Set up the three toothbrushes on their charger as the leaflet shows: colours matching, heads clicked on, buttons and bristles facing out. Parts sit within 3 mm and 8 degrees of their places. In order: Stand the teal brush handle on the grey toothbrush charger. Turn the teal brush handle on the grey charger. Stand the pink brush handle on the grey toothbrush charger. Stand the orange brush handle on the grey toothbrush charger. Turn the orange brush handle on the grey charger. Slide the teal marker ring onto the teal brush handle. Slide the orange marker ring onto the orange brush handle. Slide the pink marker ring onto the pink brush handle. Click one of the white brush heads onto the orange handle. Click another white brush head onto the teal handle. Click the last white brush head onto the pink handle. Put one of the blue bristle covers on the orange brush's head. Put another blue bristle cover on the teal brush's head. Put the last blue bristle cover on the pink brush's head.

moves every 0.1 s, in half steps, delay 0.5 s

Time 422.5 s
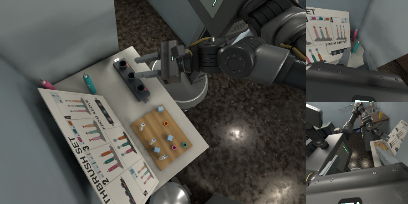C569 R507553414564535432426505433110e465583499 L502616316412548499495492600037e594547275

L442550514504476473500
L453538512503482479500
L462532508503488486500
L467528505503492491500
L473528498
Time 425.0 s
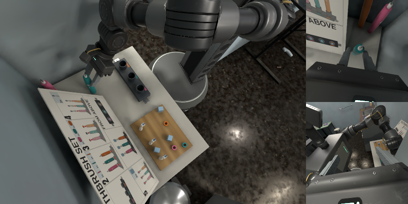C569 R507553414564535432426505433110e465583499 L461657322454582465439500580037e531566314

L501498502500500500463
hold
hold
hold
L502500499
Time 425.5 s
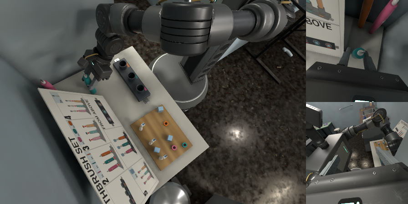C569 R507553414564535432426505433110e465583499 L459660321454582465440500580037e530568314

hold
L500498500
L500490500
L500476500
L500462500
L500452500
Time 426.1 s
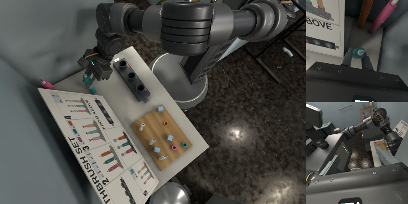C569 R507553414564535432426505433110e465583499 L459660321454582465440500580026e530568314

L502458499
L500470500
L500486500
hold
hold
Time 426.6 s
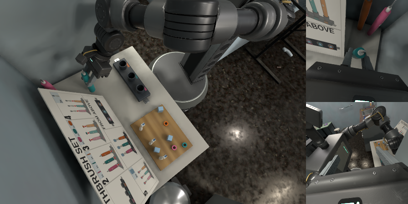C569 R507553414564535432426505433110e465583499 L459652321454582465440500580026e532564314

hold
L514496503500512500500
L532492508500526500500
L544488512500540500500
L549488513502550499500e559478433
L549488516503554501500
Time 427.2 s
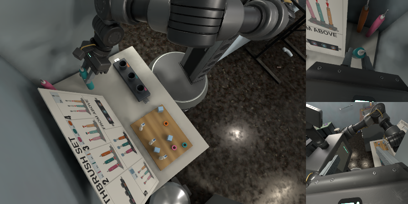C569 R507553414564535432426505433110e465583499 L459648321454582465439500580026e533561314

L547490517500554500500
L546490516500554500500
L546490516502556499500
L547490515502556499500
L547488515500556500500e564508452
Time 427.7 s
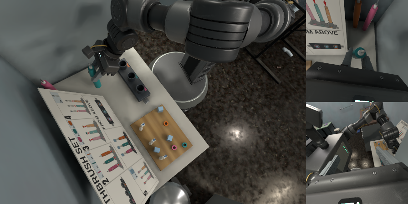C569 R507553414564535432426505433110e465583499 L469646324445582482469501595026e546556298

L549488516500554500500e559506459
L551488517502554499500e555508464
L556490516502554499500e551508469
L557490515500550500500e546506475
L552494519500536500500e534502483
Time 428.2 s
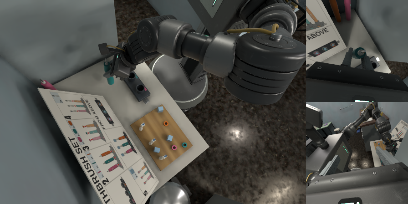C569 R507553414564535432426505433110e465583499 L481644328443582511520501598026e563558282

L542502521502520499500e520502490
L530510524
L519514521500502500500
L509510513
hold
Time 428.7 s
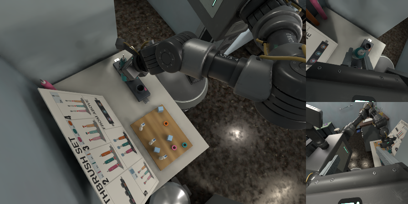C569 R507553414564535432426505433110e465583499 L496641332455582536563501577026e576560275

hold
hold
hold
L493502507
L487506513
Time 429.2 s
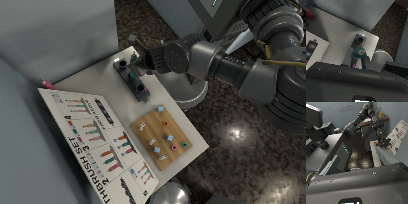C569 R507553414564535432426505433110e465583499 L502643337457582539568501573026e576561274

L489512512
L496516505
L500516500
L501516497
L500520500
L501522502
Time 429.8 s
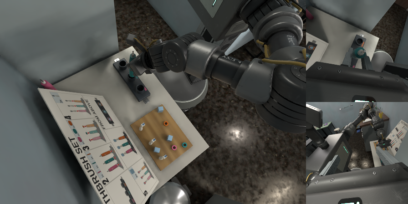C569 R507553414564535432426505433110e465583499 L500644339457582539568501573026e573562275

L500524500e494528494
L500524500e496534491
L502520499
L502514499
L500508500
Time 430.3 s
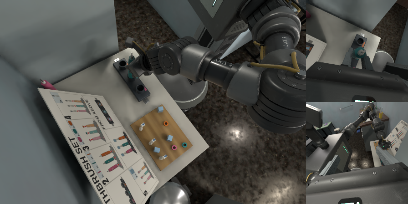C569 R507553414564535432426505433110e465583499 L500649339457582539568501573026e571566275

hold
hold
hold
hold
L500502500500500500514
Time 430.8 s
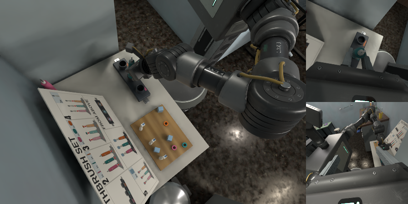C569 R507553414564535432426505433110e465583499 L500655339457581539568500574026e571571273

hold
hold
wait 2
L500498500500492500500
L500498500500486500500
L500498500500484500500
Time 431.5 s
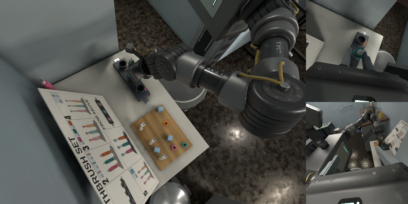C569 R507553414564535432426505433110e465583499 L500655339457582539568500574040e571571273

L500500500500484500500
L500500500500490500500
L500500500500496500460
hold
hold
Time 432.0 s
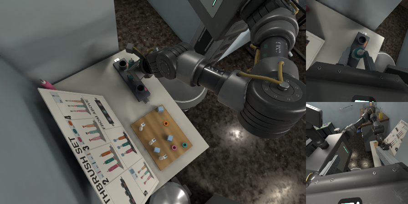C569 R507553414564535432426505433110e465583499 L500655339454582535561500579040e570571273

hold
hold
hold
L500500500500502500500
L500498500500512500500
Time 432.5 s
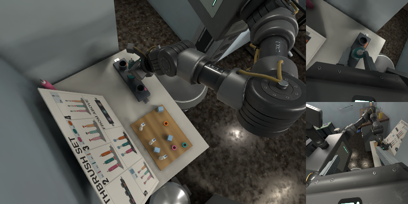C569 R507553414564535432426505433110e465583499 L500655339452582533557500582027e570571274

L501498502500524500500
L501498502500540500500
L504498502500556500500e498500501
L504498502500566500500
L504498502500570500500
L504498502500572500500
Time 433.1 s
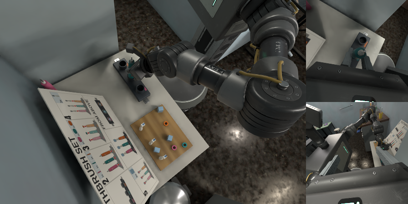C569 R507553414564535432426505433110e465583499 L500655339456582537565500576026e570571273

L504498502498572501500
L504498502498568501500e440488544
L504500502500562500500
L503500501500546500500
L502500499498530501500
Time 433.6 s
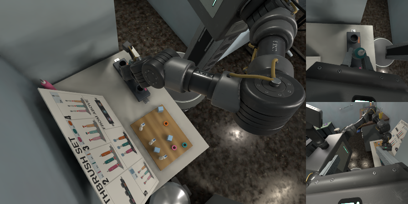C569 R507553414564535432426505433110e465583499 L501654340482582555595500531026e567571275

L503498501498516501500
hold
L500500500
hold
hold
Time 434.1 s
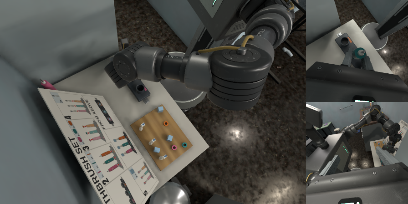C569 R507553414564535432426505433110e465583499 L502654340514582556597500475026e551567287

hold
L500502500
L500504500
L500502500500494500500
L500498500500484500500
L498498501501476502500
L497498499501472502500
L499496498500474500500
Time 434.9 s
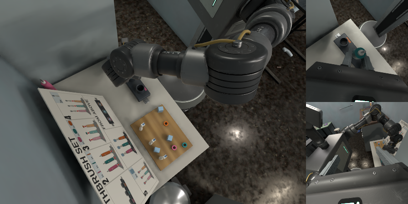C569 R507553414564535432426505433110e465583499 L502655340516582555596500473026e550567288

L499498498500480500500
hold
hold
hold
L500498500
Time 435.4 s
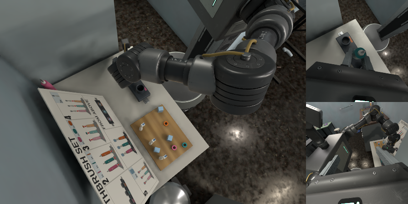C569 R507553414564535432426505433110e465583499 L501655340505582557600500491026e557569282

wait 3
L500502500
L500504500500498500500
L500502500500492500500
L499498498500488500500
L500498500500490500500
hold
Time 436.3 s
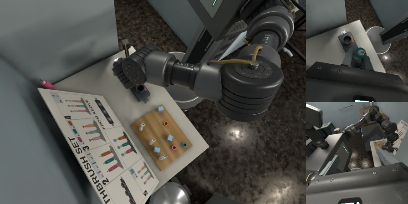C569 R507553414564535432426505433110e465583499 L501654340501582557600500497026e558570281

hold
hold
L500498500
hold
hold
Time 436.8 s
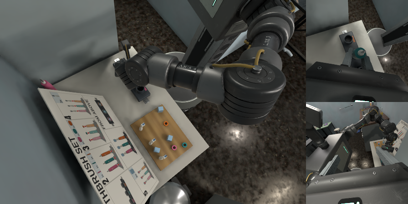C569 R507553414564535432426505433110e465583499 L501655340497582557600500504026e560571280

L500502500
L500504500
L500500500
hold
hold
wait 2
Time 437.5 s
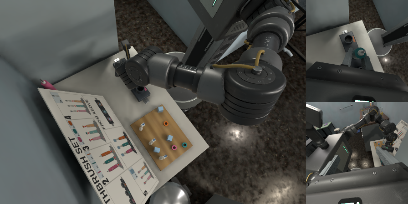C569 R507553414564535432426505433110e465583499 L501655340497582557600500504026e560571280

hold
hold
L500502500
hold
L500502500500502500500
L500500500
hold
hold
hold
hold
hold
L500502500
L500504500
L500502500
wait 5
